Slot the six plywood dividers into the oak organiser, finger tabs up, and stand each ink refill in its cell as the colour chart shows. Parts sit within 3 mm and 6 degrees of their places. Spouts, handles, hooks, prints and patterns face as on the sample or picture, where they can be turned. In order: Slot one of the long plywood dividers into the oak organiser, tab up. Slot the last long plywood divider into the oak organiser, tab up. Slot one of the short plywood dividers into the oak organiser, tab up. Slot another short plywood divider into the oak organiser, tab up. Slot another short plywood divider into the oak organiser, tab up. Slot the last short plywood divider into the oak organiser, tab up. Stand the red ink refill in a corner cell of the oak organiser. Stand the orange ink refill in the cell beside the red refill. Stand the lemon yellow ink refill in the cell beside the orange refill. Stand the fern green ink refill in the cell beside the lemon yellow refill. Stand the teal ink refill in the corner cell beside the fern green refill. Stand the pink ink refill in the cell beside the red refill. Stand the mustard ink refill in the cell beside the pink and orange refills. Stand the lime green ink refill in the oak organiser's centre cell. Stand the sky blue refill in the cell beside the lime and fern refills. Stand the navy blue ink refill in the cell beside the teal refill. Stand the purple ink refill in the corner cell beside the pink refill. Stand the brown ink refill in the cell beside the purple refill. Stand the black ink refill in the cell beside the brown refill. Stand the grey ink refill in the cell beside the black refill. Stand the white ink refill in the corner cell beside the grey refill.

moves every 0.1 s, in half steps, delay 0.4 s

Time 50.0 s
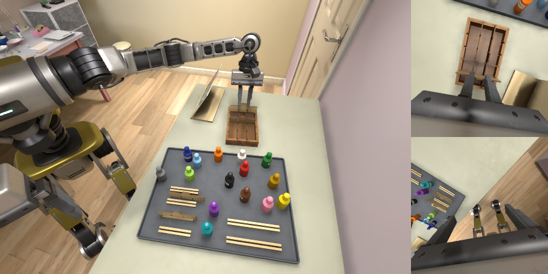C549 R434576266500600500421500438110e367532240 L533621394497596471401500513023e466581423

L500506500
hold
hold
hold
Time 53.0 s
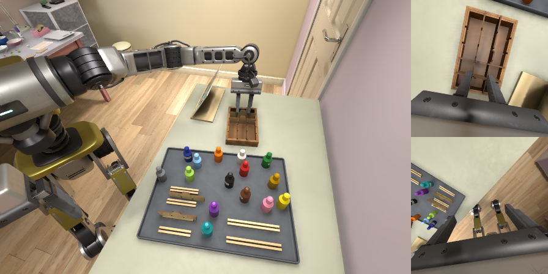C549 R434576266500600500421500438110e367532240 L534629394496596472401500513034e465583423

L488430479502492502500
L474442455505480507500
L457472425507466509500
L447496406509458509500e493502505
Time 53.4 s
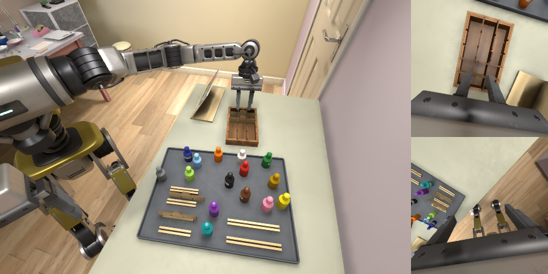C549 R434576266500600500421500438110e367532240 L533624393497596471401500513034e465582423

L442502398509456511500
L440504396509456511500
L442502396509454509500
L442502398507454507500
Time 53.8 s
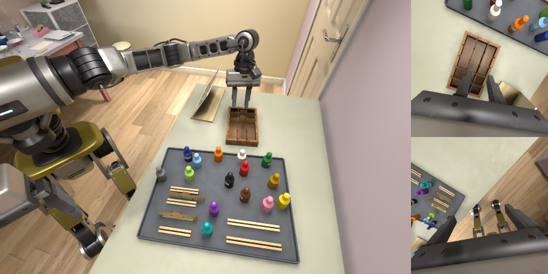C549 R434576266500600500421500438110e367532240 L526614381497597475400496494034e465582423

L442502396507454507500
L442502396507454507500
L442502396507454507500
L440502396507454507500
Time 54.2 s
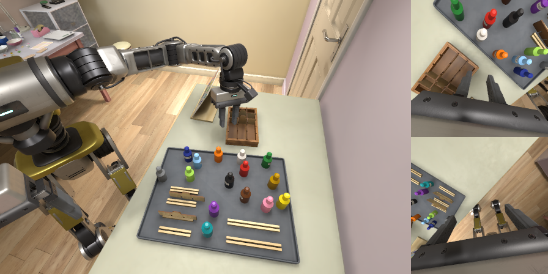C549 R434576266500600500421500438110e367532240 L513615359498598482408491461034e467579422

L440502396508454505500
L442502396508454503500
L442502394508454503500
L442502394508454503500e523406364
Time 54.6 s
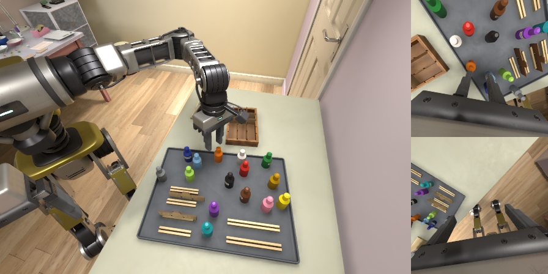C549 R434576266500600500421500438110e367532240 L502615339499599487424491435034e478568413

L440502396506452503500e506414356
L445508402506456501500e491432363
L454520415506462501500e486460378
L468532441504474500500
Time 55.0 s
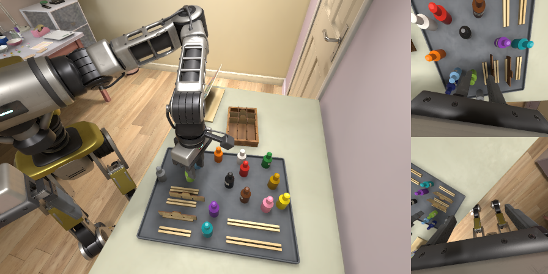C549 R434576266500600500421500438110e367532240 L488615314500600495455495411034e488547391

L485540472500488500500
L497534494
L502516498
hold
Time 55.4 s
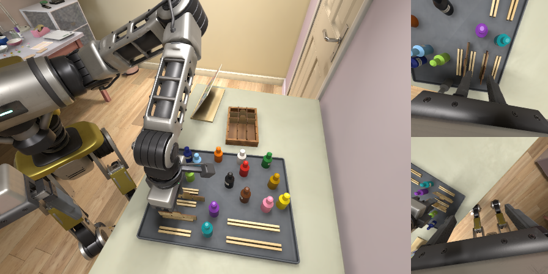C549 R434576266500600500421500438110e367532240 L477618295500600500484500401034e487533362

hold
hold
L502512500500500500480
L502526500
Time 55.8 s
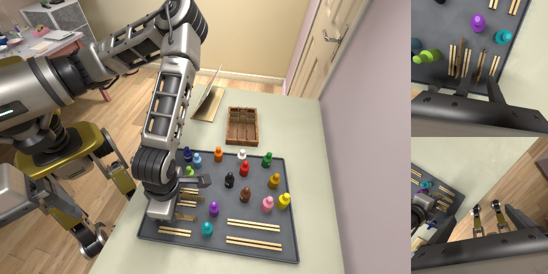C549 R434576266500600500421500438110e367532240 L476624293500600500487500401034e487534355

L500530500
L500526500
L500524500
L500522500
L500512500
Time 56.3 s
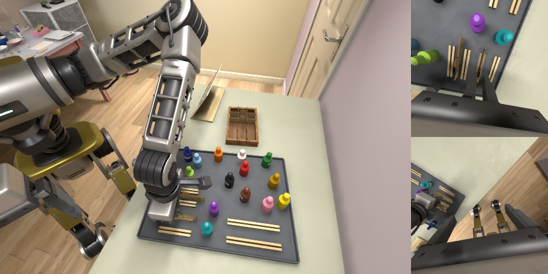C549 R434576266500600500421500438110e367532240 L476627293500600500487500401014e487535354

hold
hold
L500500500
hold
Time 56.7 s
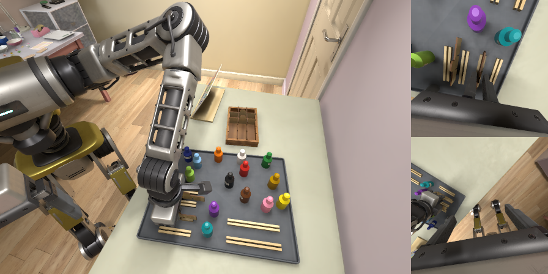C549 R434576266500600500421500438110e367532240 L476632293500600500487500401014e488537352

L500500502
hold
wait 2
L500500500500502500486
hold
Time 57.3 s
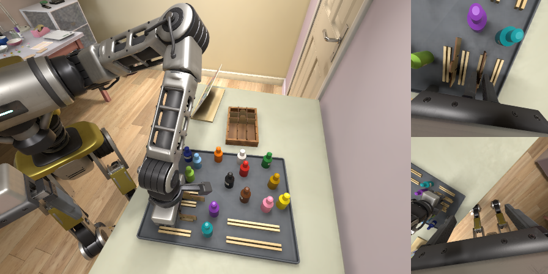C549 R434576266500600500421500438110e367532240 L476632293500600500487500401014e488538352

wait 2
L500494500
L500482500
L500462500
L500440500e497482526
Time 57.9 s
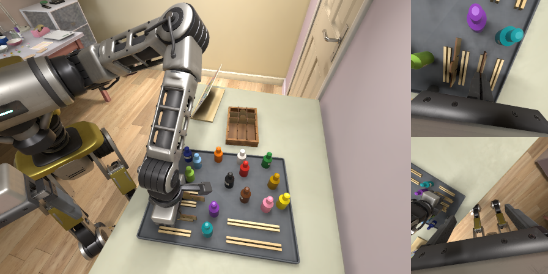C549 R434576266500600500421500438110e367532240 L476632293500600500486500401002e488538352

L500424502
L502412504
L516420522
L539448556
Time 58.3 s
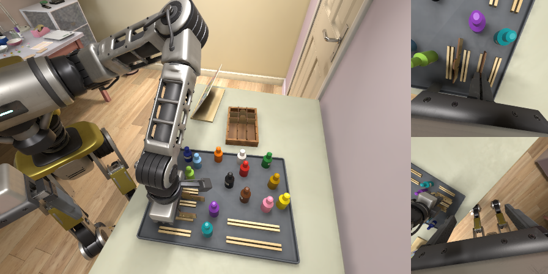C549 R434576266500600500421500438110e367532240 L476626293500600500486500401002e487536354

L556476584e508520603
L565492595500498500500e507540611
L567498599
L567500599
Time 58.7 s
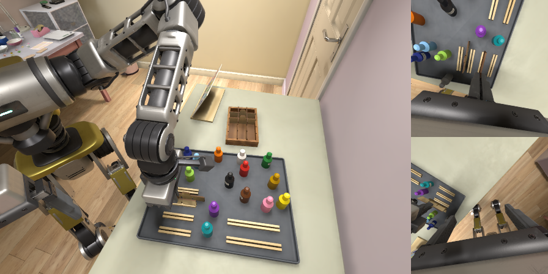C549 R434576266500600500421500438110e367532240 L478609297500600500486500401002e486530362

L565502599
L567502601
L569500601
L569500599
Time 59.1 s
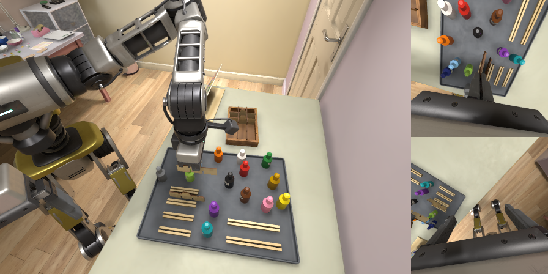C549 R434576266500600500421500438110e367532240 L492607318500600499486499401002e487537386

L567502599
L567502601504498498500e475586528
L566500603e476558522
L566500603
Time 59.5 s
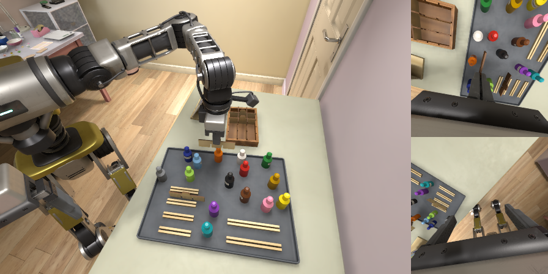C549 R434576266500600500421500438110e367532240 L506607339500600499486499401002e483555406

L565508597
L560520586e487508513
L544534565
L525550535
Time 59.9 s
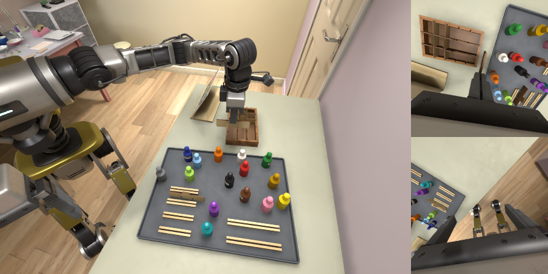C549 R434576266500600500421500438110e367532240 L520607360500600499486499401002e477574413

L511558513
L504552504
L500536502
L500516500
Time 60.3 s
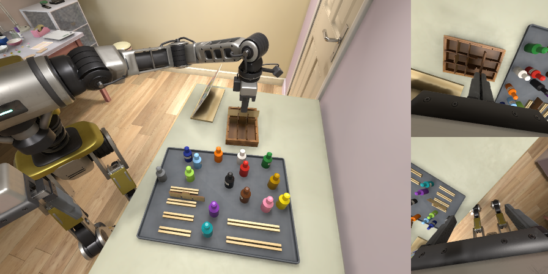C549 R434576266500600500421500438110e367532240 L531613376500600500487500401002e474578415

hold
hold
hold
hold
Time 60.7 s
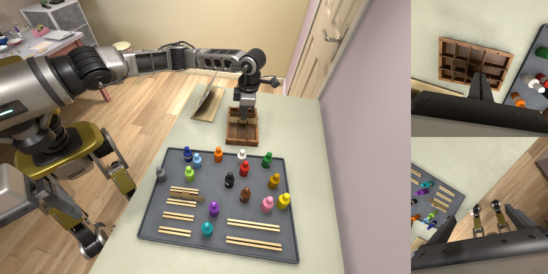C549 R434576266500600500421500438110e367532240 L531623377500600500487500401002e472581416

hold
L500498500
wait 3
L500506500
L500512500
L500516500498500502500
L500516500
L500512500
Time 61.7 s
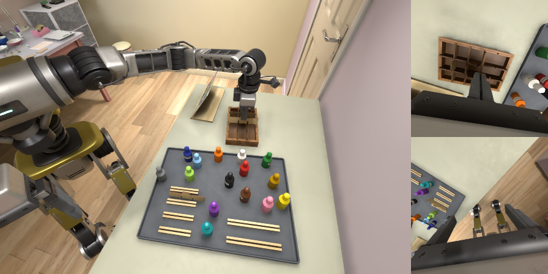C549 R434576266500600500421500438110e367532240 L531623377501600500487500401002e472581416

L500508500
L500506500
L500506500
hold
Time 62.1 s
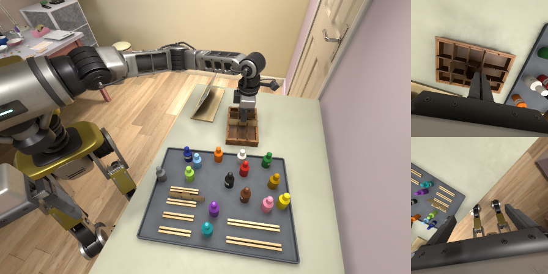C549 R434576266500600500421500438110e367532240 L531626377500600499487499401002e472582416

hold
hold
L500504500
L500508500
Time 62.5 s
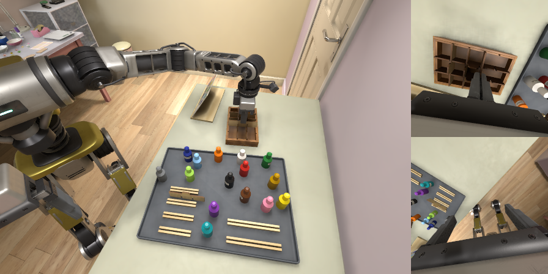C549 R434576266500600500421500438110e367532240 L531627377500600499487499401002e472582417

L500510500
L500508500
hold
hold
L500500500
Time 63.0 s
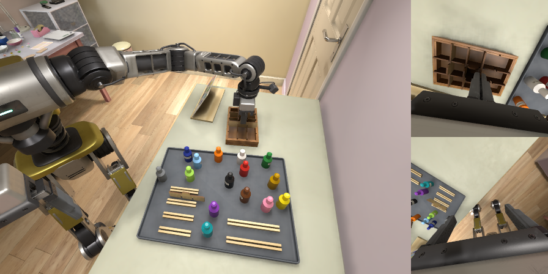C549 R434576266500600500421500438110e367532240 L531628377500600499487499401002e472583417

hold
L500502500
L500510500
L500518500
L500514500
L500506500
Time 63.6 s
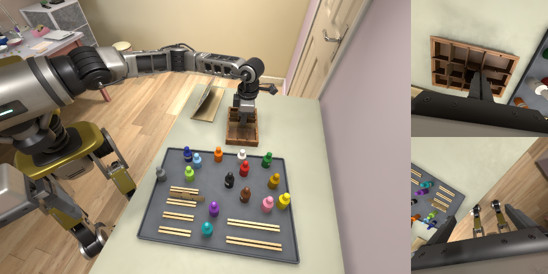C549 R434576266500600500421500438110e367532240 L531629377500600499487499401002e471583417

hold
hold
L500502500500500500512
hold
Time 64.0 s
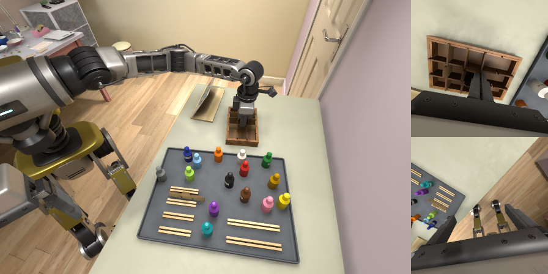C549 R434576266500600500421500438110e367532240 L531632377500600499487499401002e471583417

hold
hold
L500488500
L500466500
L500442498
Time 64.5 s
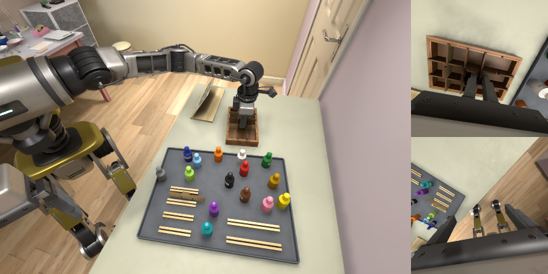C549 R434576266500600500421500438110e367532240 L531632377500600500487500401014e471583417

L496424496
L482430474
L459458442
L442482418
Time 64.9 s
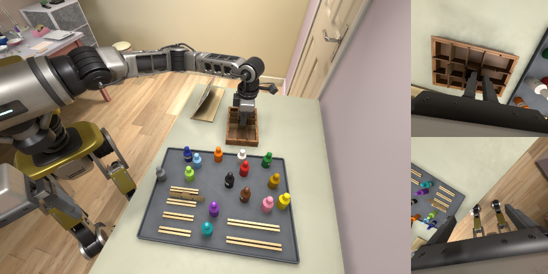C549 R434576266500600500421500438110e367532240 L531627377500600499487499401014e471583417

L433496407500502500500
L431500403500502500500
L431504403
L431504403500502500500
